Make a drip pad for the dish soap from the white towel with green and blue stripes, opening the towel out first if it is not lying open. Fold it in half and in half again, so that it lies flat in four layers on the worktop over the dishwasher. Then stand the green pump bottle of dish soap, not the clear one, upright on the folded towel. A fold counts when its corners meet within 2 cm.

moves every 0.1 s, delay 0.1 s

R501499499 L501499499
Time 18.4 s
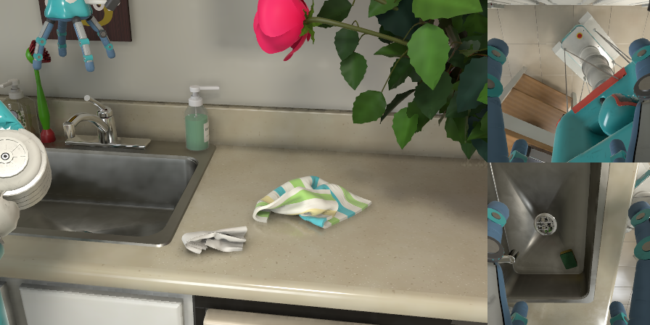C525 R419559495500600500421500439126t500427623i572500623m500572623r428500623e374524442 L339562422500600501580499560126t500573623i573500623m500427623r427500623e292513366

Ri502500499r498500499
Ri509500496r491500496
Ri512500494r488500494
Ri520500488r480500488
hold
Ri512500491r488500491
hold
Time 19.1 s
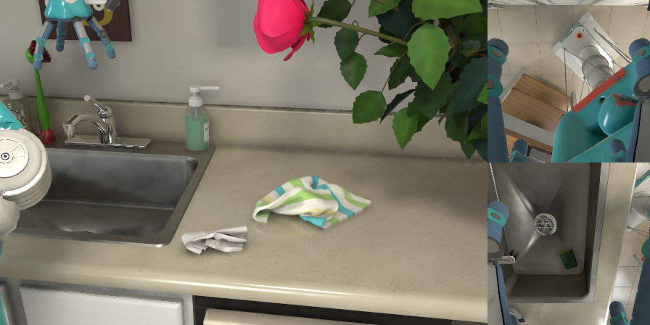C525 R419559495500600500420500439126t500427623i592500612m500572623r408500612e374524442 L339562422500600501580499560126t500573623i573500623m500427623r427500623e292513366

hold
R503501500500499500500t500501500m500499500
R517515502500493500500t500509500m500491500
R533530503500486500500t500512500m500488500
R540537504500483500500t500511500m500489500
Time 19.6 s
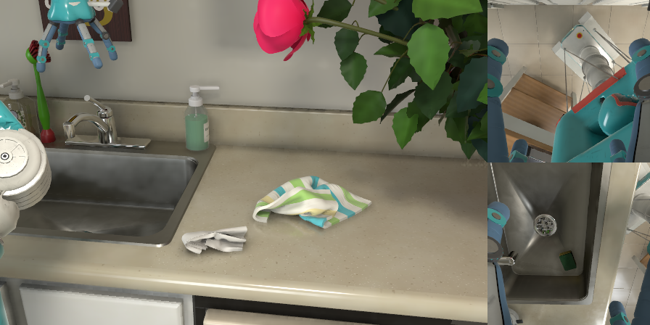C525 R426566496500600500427500431116t500435624i596500609m500565624r404500609e377524445 L339562422501600501580499560126t500573623i573500623m500427623r427500623e292513366

R541537504500483500500t500508499m500490499
R540537504501483500500t500506500m500489500e525496519
R540537504501483500500t500505500m500489500e529496520
R541537505500482500500t500506500m500488500e531499521
R541537505500482500500t500507500m500489500
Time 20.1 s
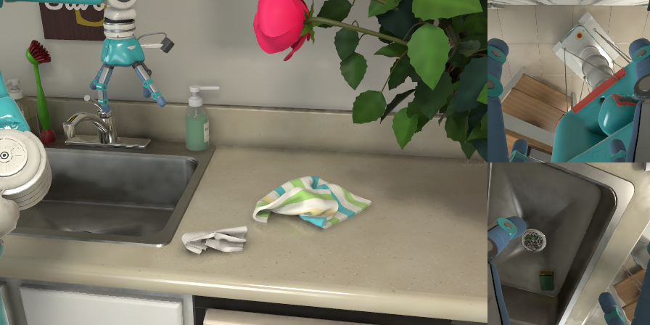C525 R448587499500600500453500412090t500446623i596500609m500549623r404500609e391523456 L339563422500600501580499560126t500573623i573500623m500427623r427500623e292513366

R540537505501483500500t500508500m500489500
R540536504501483499500t500508500m500488500
R540536504501483499500t500508500m500488500
R537534504500484500500t500507500m500488500
R524521503500490500500t500511500m500487500
